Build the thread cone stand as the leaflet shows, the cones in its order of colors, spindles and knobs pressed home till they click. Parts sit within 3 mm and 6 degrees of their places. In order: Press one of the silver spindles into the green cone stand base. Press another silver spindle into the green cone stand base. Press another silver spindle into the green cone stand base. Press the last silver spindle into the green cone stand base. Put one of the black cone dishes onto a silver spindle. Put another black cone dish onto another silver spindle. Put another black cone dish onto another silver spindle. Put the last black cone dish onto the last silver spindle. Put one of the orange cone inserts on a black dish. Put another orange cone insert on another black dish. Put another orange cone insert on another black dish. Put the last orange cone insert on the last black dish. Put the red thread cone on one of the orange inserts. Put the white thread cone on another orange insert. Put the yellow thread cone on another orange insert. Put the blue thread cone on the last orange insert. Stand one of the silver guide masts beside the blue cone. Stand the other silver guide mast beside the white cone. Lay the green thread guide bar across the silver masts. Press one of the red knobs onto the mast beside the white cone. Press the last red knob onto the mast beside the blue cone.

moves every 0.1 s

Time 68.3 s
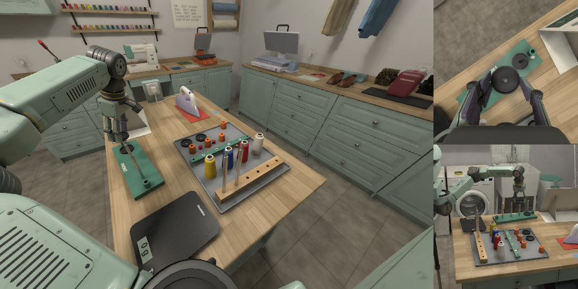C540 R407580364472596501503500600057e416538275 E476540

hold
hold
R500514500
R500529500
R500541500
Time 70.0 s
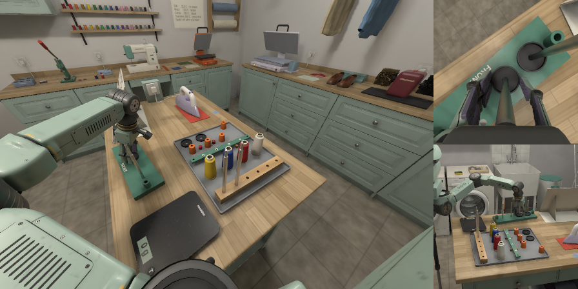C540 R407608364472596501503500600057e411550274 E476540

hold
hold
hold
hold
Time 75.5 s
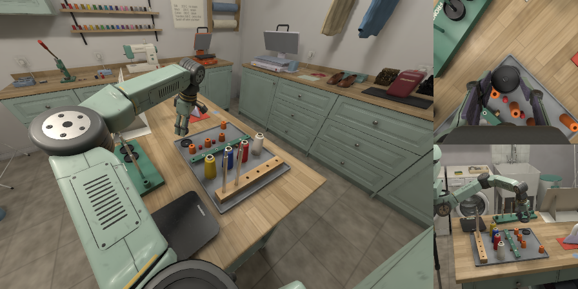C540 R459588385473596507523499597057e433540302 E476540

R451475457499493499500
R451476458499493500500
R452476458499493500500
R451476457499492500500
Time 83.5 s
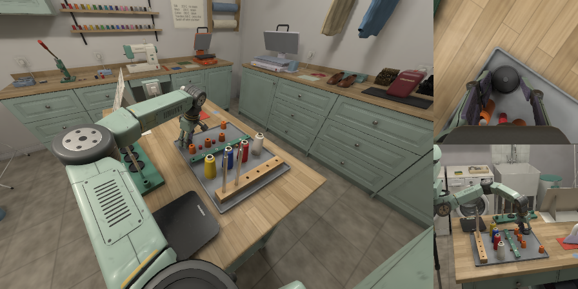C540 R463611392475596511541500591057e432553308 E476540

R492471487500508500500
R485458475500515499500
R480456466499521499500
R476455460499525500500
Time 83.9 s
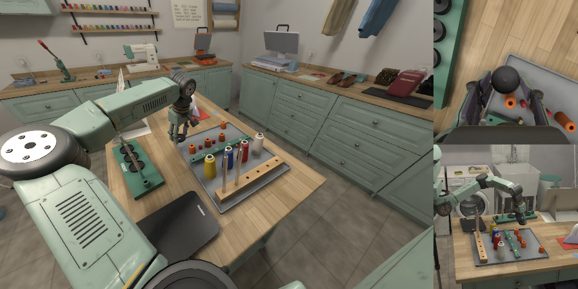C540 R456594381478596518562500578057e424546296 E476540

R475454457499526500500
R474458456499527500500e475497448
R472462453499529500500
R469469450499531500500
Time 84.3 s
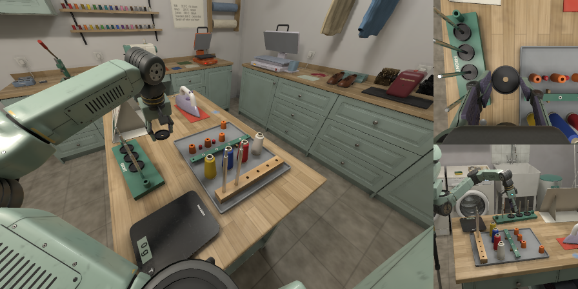C540 R445577362487596525588500548057e413543273 E476540

R469476448499532500500
R468484447499531500500
R468491447499529500500
R474501458499518500500
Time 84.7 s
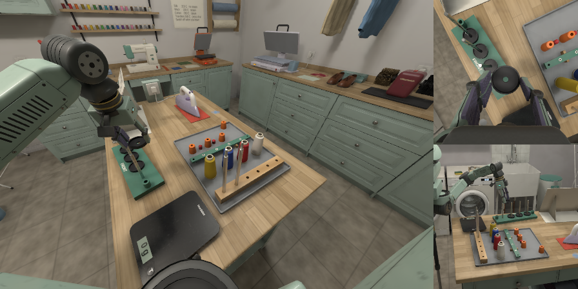C540 R432571341498596529600500508057e405552251 E476540

R482509471
R491509485
R497504495499500500490
R500501500499500500460
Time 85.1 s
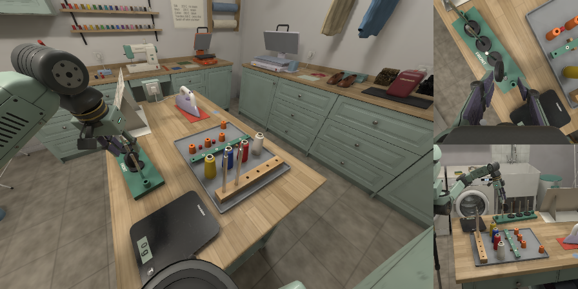C540 R429574336498596528600500506048e403557243 E476540

R500501500499500500460
R500500500500500500460
R500500500500500500463
hold
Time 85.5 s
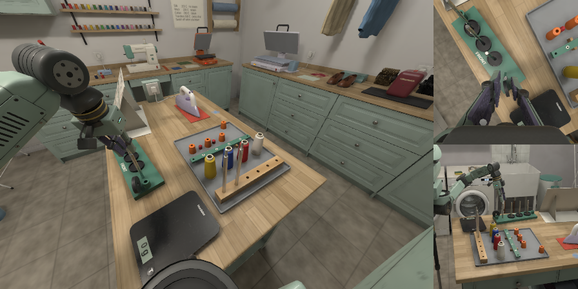C540 R429574336498596528600500506016e403557243 E476540

hold
hold
hold
hold
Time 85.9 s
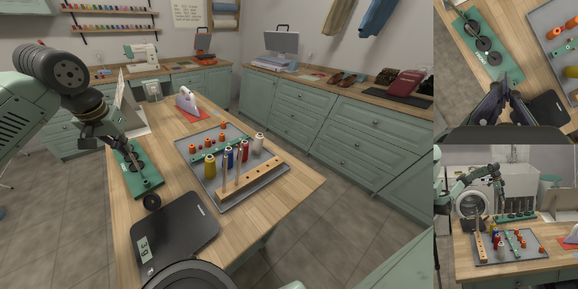C540 R429574336498596527600500506000e403557243 E476540

hold
hold
hold
hold
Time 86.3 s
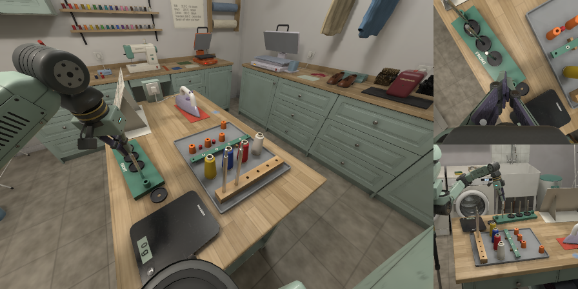C540 R429574336498596527600500506000e403557243 E476540

hold
R501502498500498500540
R506512490500490500540
R511525481500481500540
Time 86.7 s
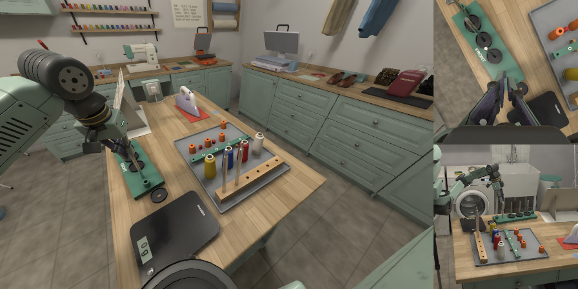C540 R430577333496596527599500515010e403557241 E476540

R517538471500471500540
R522547467500467499540
R528556471500473499540
R531551480500484499535
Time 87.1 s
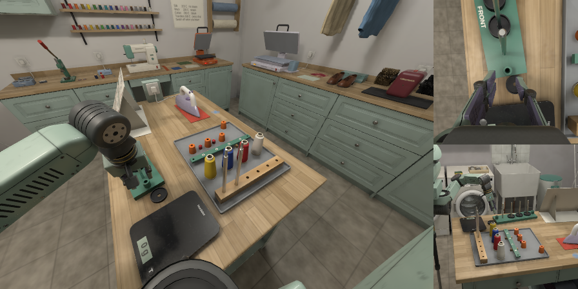C540 R440597321486596524586500551045e404559231 E476540

R530542489
R525530497499498500500
R514516501
R505505501
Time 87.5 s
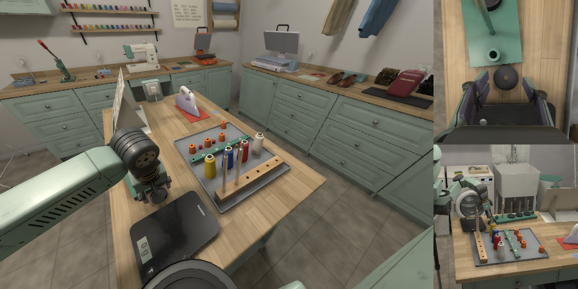C540 R448608320484596523584501555066e403560234 E476540

R500500500500500499500
hold
R500501500
R500510500
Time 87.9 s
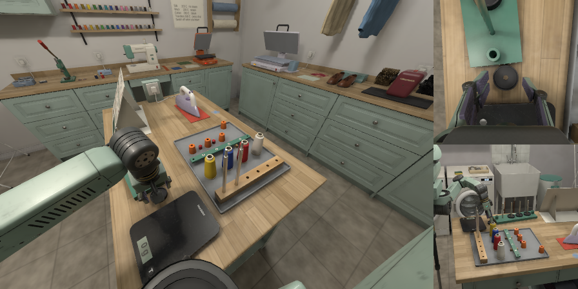C540 R448608320485596523584500555066e403561234 E476540

R500518500
R500515500
hold
hold
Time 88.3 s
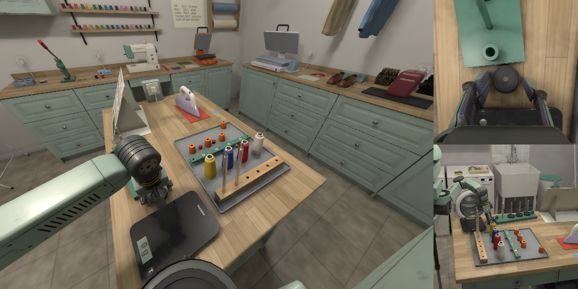C540 R448613320485596523584500555066e403563234 E476540

hold
R500500500500500500460
R500500500500500500460
R500500500500500500460
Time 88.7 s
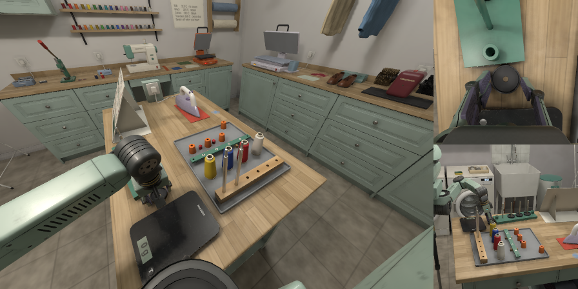C540 R448613320485596523584500555058e403563234 E476540

R500500500500500500460
R500500500500500500490
R500501500500500500490
R500502501500500500490
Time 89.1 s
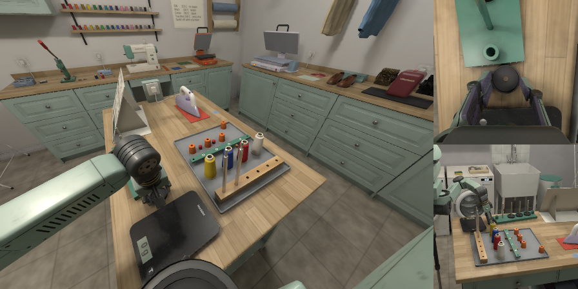C540 R448612320485596523584500555055e403563234 E476540

hold
hold
hold
R499488500
R499471501
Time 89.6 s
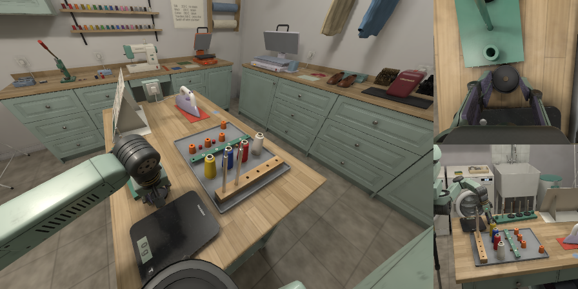C540 R448611320485596523584500555055e403562234 E476540

R498453502500501500500
R497445503500503500460
R497459502500503500460
R498483501500501500460
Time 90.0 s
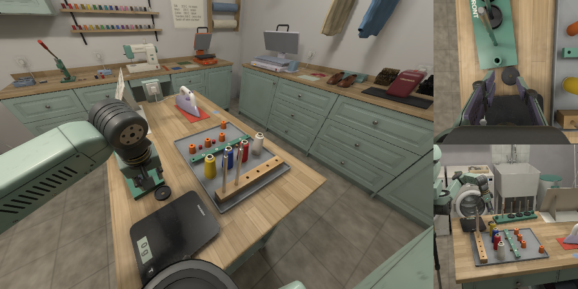C540 R447592320486596524585500552040e405555234 E476540

R499499500499500500461
hold
R500500500
R500500500
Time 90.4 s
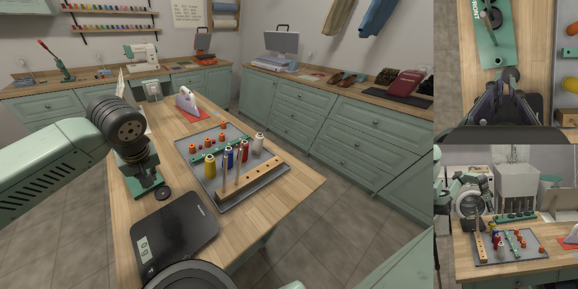C540 R447592320486596523585500552005e405554235 E476540

hold
R501502500500500500540
R504515502500498500540
R508531503500496500540
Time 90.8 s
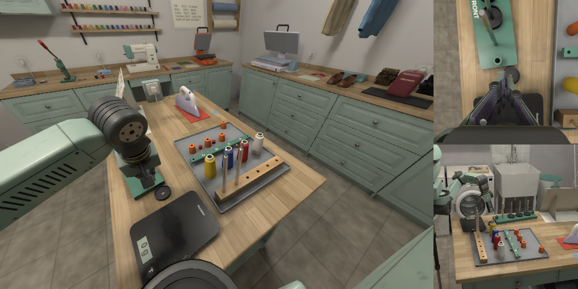C540 R447594321486596523585500553004e405555235 E476540

R510538504500495500540
R509535504501495500540
R505522502501497500540
R502509500500499500537
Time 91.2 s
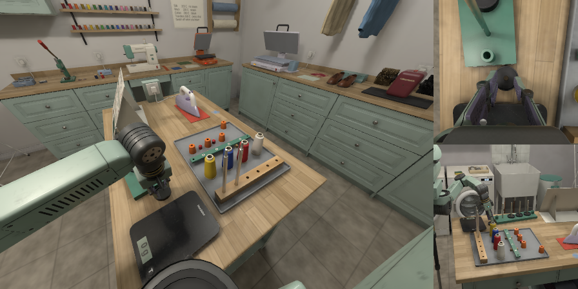C540 R451607322484596522581500558037e403557239 E476540

hold
hold
hold
R500511501
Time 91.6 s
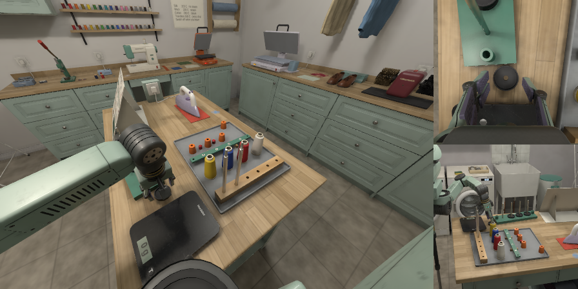C540 R451607322484596522581500558065e403557239 E476540

R500521501
R501518500
hold
R500500500
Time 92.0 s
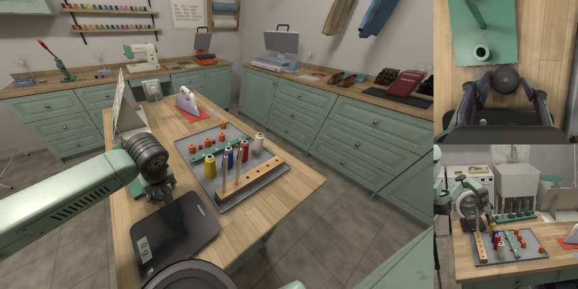C540 R451613322484596522581500558065e403560239 E476540

hold
R500500500500500500490
hold
R500500500
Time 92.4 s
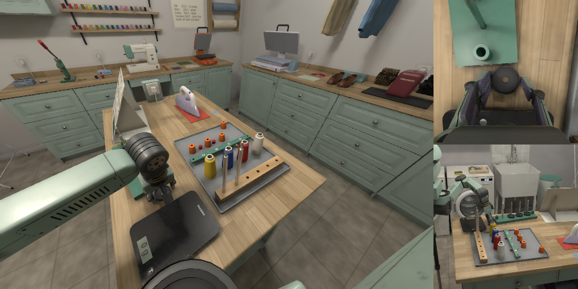C540 R451613322484596522581500558058e403560239 E476540

hold
hold
hold
R500486500500500500497
R499470501500501500497
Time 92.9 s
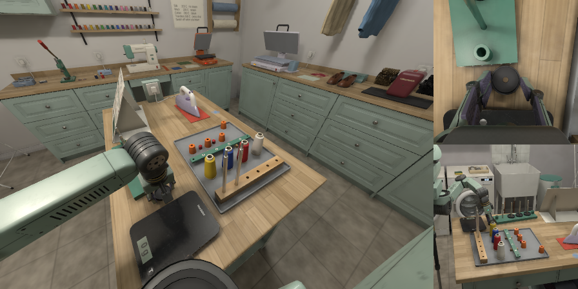C540 R451611322484596522581500558058e403559239 E476540

R497454502500502500500
R495444503500503500500
R492439505500505500500
R489441507500508500500
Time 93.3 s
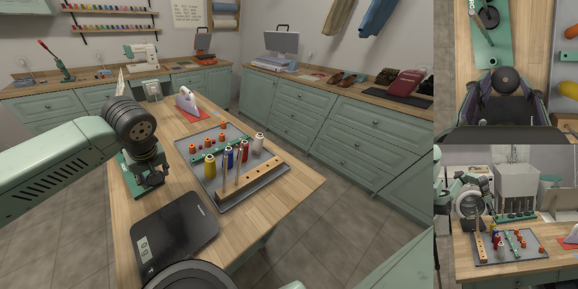C540 R449590323485596523584500555058e405552239 E476540

R481444512500513500500
R473453516500518500500
R463471522500525500500e499503506
R457488525500528501500e498506503
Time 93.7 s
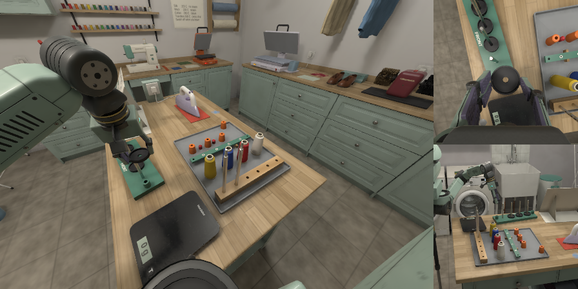C540 R441572328490596526593499537058e406550241 E476540

R464505520500522501500e496512502
R479515512500513501500e495515503
R491513506501506501500e496512499
hold
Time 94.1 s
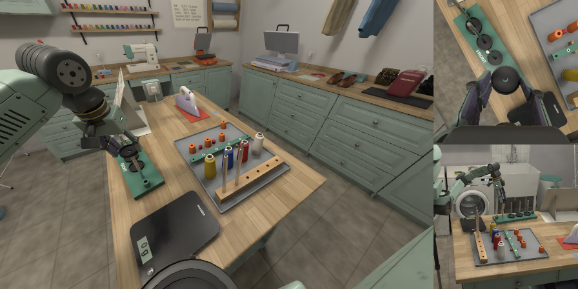C540 R429574336497596527599500510058e404555242 E476540

hold
R499500500500500500500
hold
hold
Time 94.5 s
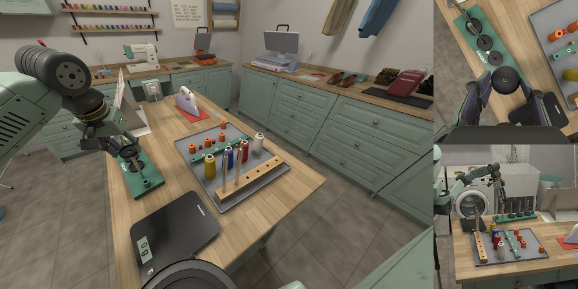C540 R428575336497596528599500510058e404555242 E476540

R501502500
R501505500
R500507500
R499508500
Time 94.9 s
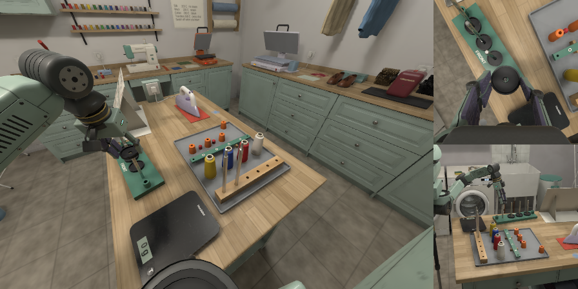C540 R429576336497596528599500510058e404556242 E476540

R500509500
R500510500
hold
R500502499
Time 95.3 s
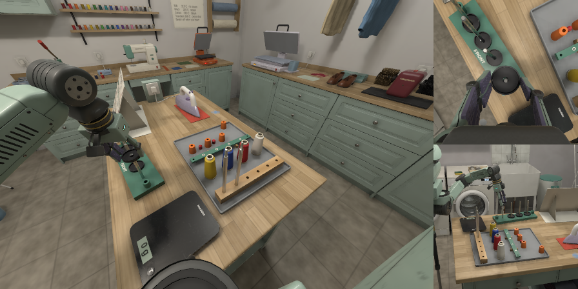C540 R429580336497596528599500510058e403558241 E476540

hold
R500500500
R500502501
R500514501
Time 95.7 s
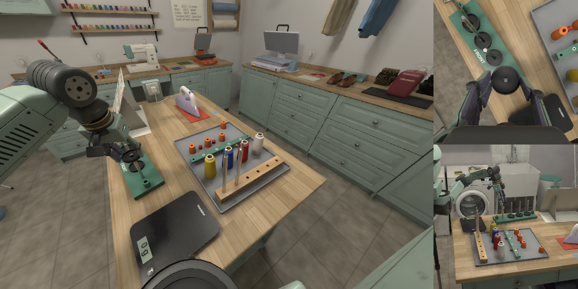C540 R429580336497596528599500510058e403558241 E476540

R500528500
R500539500
R500541499
R500543499
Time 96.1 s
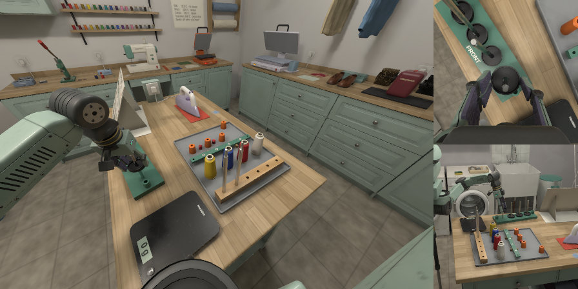C540 R429592336497596528599500510058e402566239 E476540

R500540500
R500532500
R500519500
R500509499
